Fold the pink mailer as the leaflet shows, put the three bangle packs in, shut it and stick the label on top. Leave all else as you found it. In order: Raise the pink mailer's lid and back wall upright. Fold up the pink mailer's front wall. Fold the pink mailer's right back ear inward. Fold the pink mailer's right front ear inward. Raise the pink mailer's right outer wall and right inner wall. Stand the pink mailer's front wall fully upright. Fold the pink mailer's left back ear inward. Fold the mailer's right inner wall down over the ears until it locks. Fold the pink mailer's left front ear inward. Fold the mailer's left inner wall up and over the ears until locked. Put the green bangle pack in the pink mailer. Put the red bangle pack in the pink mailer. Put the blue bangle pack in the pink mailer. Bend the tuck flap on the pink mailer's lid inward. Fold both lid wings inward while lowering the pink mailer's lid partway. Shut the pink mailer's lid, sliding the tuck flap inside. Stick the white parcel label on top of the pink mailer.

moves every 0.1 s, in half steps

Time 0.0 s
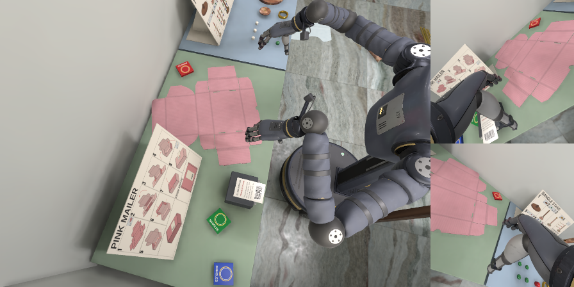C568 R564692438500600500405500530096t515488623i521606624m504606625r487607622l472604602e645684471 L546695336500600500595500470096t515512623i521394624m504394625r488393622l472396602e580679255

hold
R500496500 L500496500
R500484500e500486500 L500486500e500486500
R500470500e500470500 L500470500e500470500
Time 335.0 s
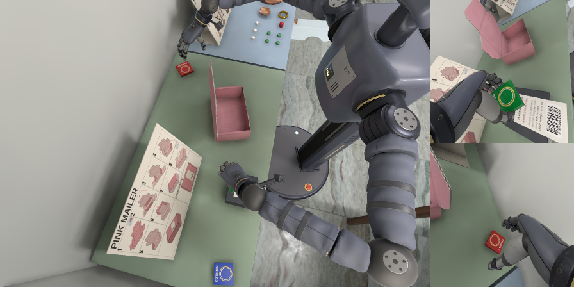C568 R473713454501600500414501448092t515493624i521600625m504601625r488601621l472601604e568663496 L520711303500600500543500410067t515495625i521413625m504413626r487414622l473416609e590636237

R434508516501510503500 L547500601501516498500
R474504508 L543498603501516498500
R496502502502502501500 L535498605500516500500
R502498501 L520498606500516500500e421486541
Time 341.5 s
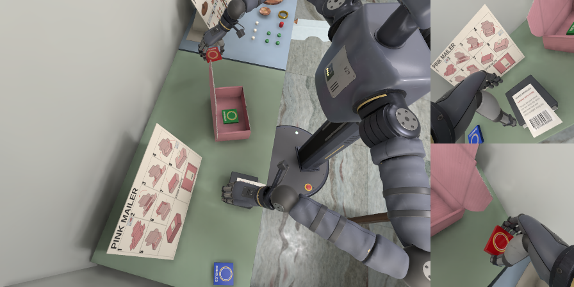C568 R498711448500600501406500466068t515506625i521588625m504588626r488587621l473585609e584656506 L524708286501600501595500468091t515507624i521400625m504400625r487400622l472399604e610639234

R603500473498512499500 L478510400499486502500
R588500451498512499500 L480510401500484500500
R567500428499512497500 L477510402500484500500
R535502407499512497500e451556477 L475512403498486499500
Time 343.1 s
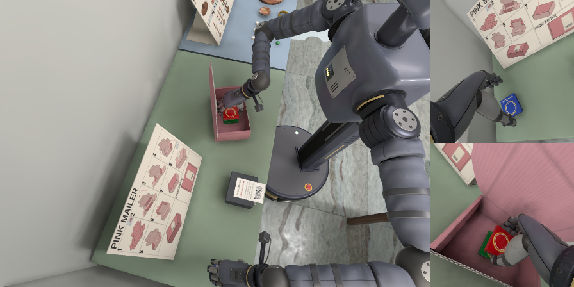C568 R518732382501600501400501491067t515506625i521588625m504588626r487587621l473585609e557693463 L512714229500600501600500497091t515507624i521400625m504400625r487400622l472399604e610640234

R501540503
R500526500
R502524501
hold
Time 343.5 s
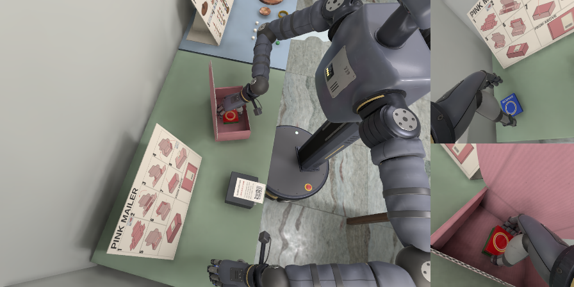C568 R518738382500600500400500491067t515506625i521588625m504588626r487587621l473585609e560695464 L512714229500600501600500497091t515507624i521400625m504400625r487400622l472399604e610640234

hold
hold
R500502500
Rt499507500i500495500 L500504500497500501500t500499500r500501500l500499500
Rt500503500i500498500m500499500r500499500 L496530491493500500500t500495501i500503501m500501500l500502501
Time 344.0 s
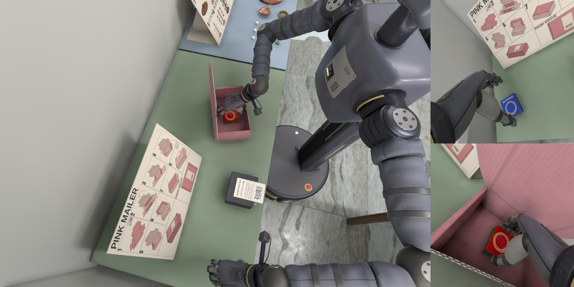C568 R518738382500600500400500491068t515505625i521588625m504588626r487587621l473585609e560695464 L512714229500600500600500497091t515506624i521400625m504400625r487400622l472399604e610640234

Rt500499500i500501500m500501500r500501500l500501500 L490558482486500501500t500498500i500502500m500502500l500499500
Rt500498500i500502500m500503500r500502500l500503500 L486570480483500501500t500496501i500502500m500501500l500502501
R500494500t500497500i500504500m500504500r500504500l500503500 L489572479483498501500t500493501i500504500m500502500
R500462500t500496500i500504500m500505500r500505500l501501500 L493570481488498500500t500501500i500499500m500501500
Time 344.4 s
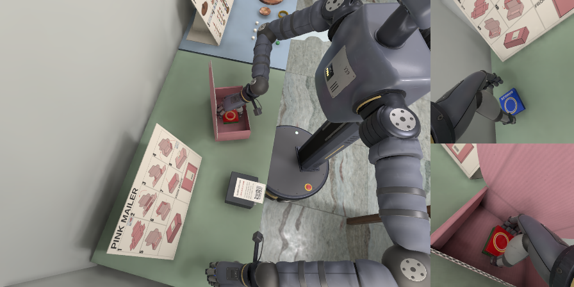C568 R519738382500600500400500490073t515503625i521590625m504591626r487589621l473588609e560695464 L509729225500599488600500497083t515501625i521404626m504402625r487401622l473402606e603641234

R499428502t500495500i500506500m500505500r500507500l500508497e475478499 L496568484
R500412500e469472497 L497558489
R501414505e472472497 L500542496t500499499i500503500m500504500r500504500l500504502
R506420520500498500500e480472514 L500522500t500490500i500511500m500512500r500512500l500511503
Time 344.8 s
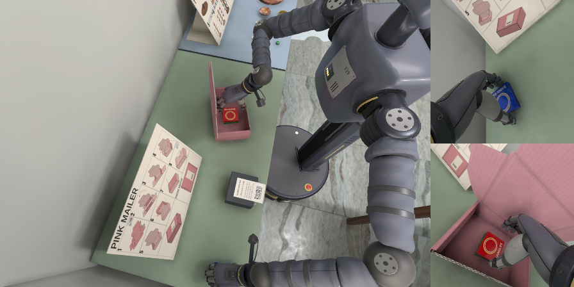C568 R518720382500600500400500491083t515498624i521596625m504596626r487596621l472596607e554690463 L509741222500599487600500497085t515503625i521403626m504403625r487402622l473404607e595645236

R511428539500492500500 Li500511500m500512500r500512500l500511503
R515446560500480500500l500501500 Lt500490500i500511500m500506500r500510500l500505501
R518466574501470498500 Lt500503500i500505500m500499500l499500499
R520480582501466498500 Li500505500m500499500r500499500l499497498
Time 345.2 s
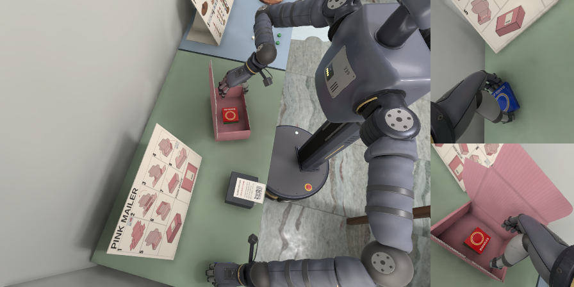C568 R521708395500600500403500477083t515498624i521596625m504596626r487596621l473596607e558681478 L509742222499599487600500497069t516497625i521412625m504412626r487414622l473417611e595645236

R519484584500466500500 Lt499497500i500501500m500501500r501500500l499498498
R522484583500466500500 Lt500490500i500503500m500503499r500501500l499497498
R522486583500464500500 Lt500488500i500504500m500504499r500501500
R520488582498464499500 Lt500491500i500506500r500502500
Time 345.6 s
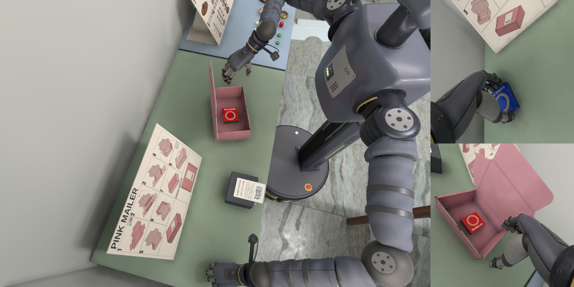C568 R526705413500600501412500452083t515498624i521596625m504596626r487596621l473595607e576665500 L509742223500599487600500497068t516495625i521412625m504412625r487413622l473415609e595645236

R520486582499466497500 Lt500491500i500507500m500504500l500501500
R519484584501466498500
R518486579500468500500
R510492548499480502500
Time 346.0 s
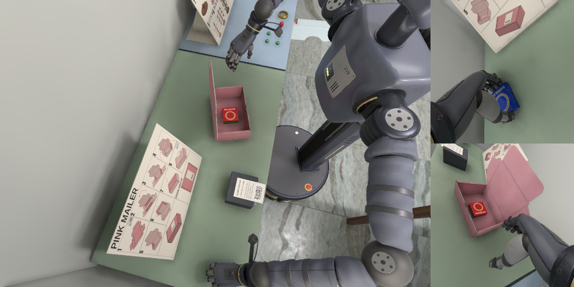C568 R530702431500600501428501431083t515498624i521596625m504596626r487596621l473595607e596643510 L509742223500599487600500497067t516495625i521413625m504413625r487413622l473416609e595645236

R504498516
hold
hold
L502456508
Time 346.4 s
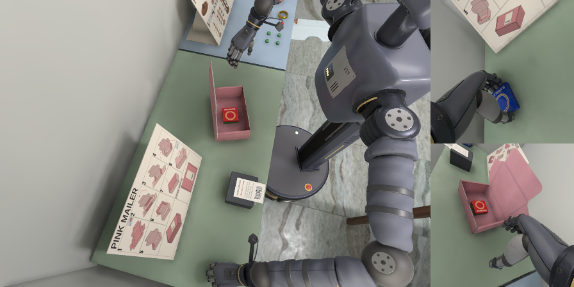C568 R530701433500600500430500429083t515498624i521596625m504596626r487596621l473595607e599640511 L509742222500599487600500497067t516496625i521414625m504413625r487414622l473416609e595645236

L505412519
L506392525
L508396533
L511412551500500500500
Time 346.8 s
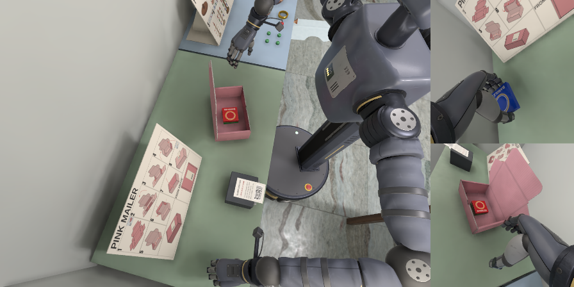C568 R531701433500600500430500429083t515498624i521596625m504596626r487596621l473595607e598640511 L510724227500599486600500498067t516496625i521414625m504413625r487414622l473416609e607640234

L515434572
L521462590500498500500
L523484601500496500500
L523496605
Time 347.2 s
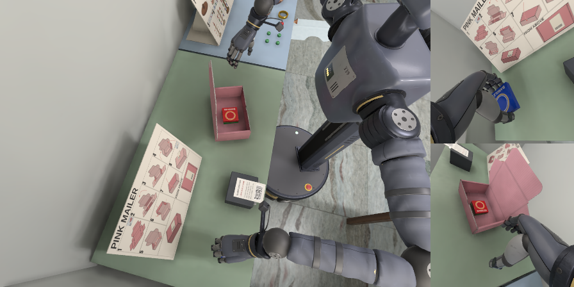C568 R531701433500600500430500429083t515498624i521596625m504596626r487596621l473595607e598640511 L514711247499599486600501499067t516496625i521414625m504413625r487414622l473416609e613640234

L523500605501498498500
L523500605501496498500t499490500r500502500
L523500605
L523498605e451496503
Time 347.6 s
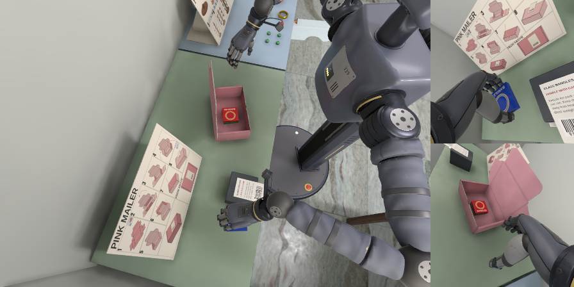C568 R530701433500600500430500429083t515498624i521596625m504596626r487596621l473595607e598640511 L519711270500599486600500501067t515496625i521414625m504413625r487414622l473416609e608640234

L525498606501498498500e439494508
L523498605502496501500e429496513
L523500605
L523500605501498498500
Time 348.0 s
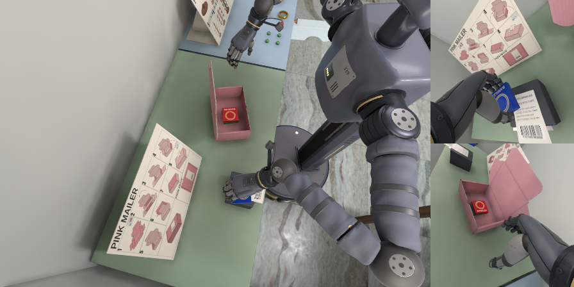C568 R531701433500600500430500429083t515498624i521596625m504596626r487596621l473595607e598640511 L524711293500599486600501503067t515496625i521414625m504413625r487414622l473416609e593639236

L525500606501496498500
L523500605
L520500606500498500500e385508566
L513500606e384510584
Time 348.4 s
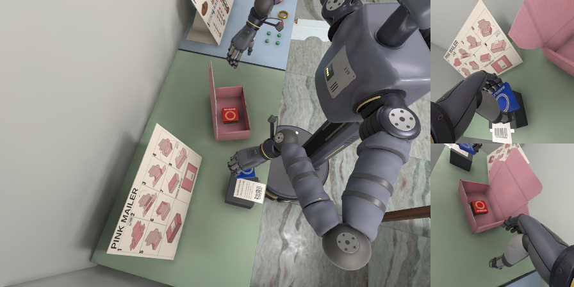C568 R530701433500600501430500429083t515498624i521596625m504596626r487596621l473595607e598640511 L528711317500599486600501505067t515496625i521414625m504413625r487414622l473416609e569642247

R500500500 L506500606499498497500e391516595
L496500607501496498500e403520603
L489500608e417520611
L484500607500498500500e428514611
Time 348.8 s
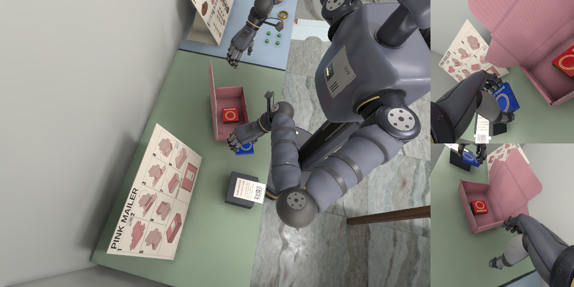C568 R530701433500600501430500429083t515498624i521596625m504596626r487596621l473595607e598640511 L528711340501599486600500507067t515496625i521414625m504413625r487414622l473416609e547646269

L481500605500498500500
L481500605500498500500
L481500605e465516608
L481502605e474510606
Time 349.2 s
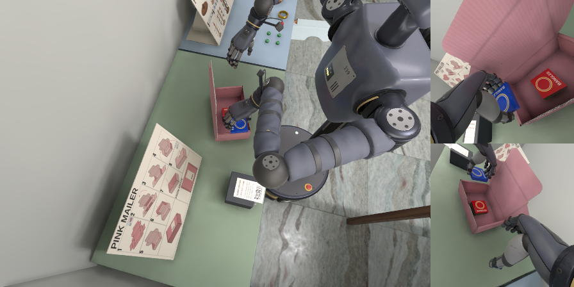C568 R530701433500600500430500429083t515498624i521596625m504596626r487596621l473595607e598640511 L523711364502599486600500509067t515496625i521414625m504413625r487414622l473416609e536649294

L480506602e483512602
L481522596e491518595
L485544582e500528582
L491574550e507542554
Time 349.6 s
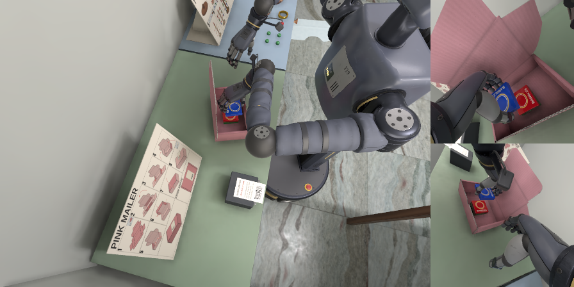C568 R530701433500600500430500429083t515498624i521596625m504596626r487596621l473595607e598640511 L519716385502599486600499509067t515496625i521414625m504413625r487414622l473416609e533653315

L496592519e512550523
L500572500e509538508
L500540496
L501526498
